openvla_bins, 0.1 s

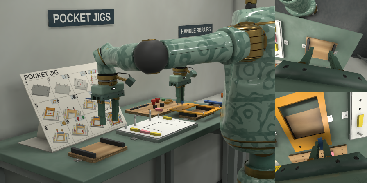R 195 40 1933, 2 98 19, -63 16 -76, 13. L -95 93 1399, 2 98 19, -63 16 -76, 50. Base. Camera 479, -2 -98 -19

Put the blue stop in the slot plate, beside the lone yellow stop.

125 132 110 128 128 128 21 128 128 128 128 128 128 116 128 128 128
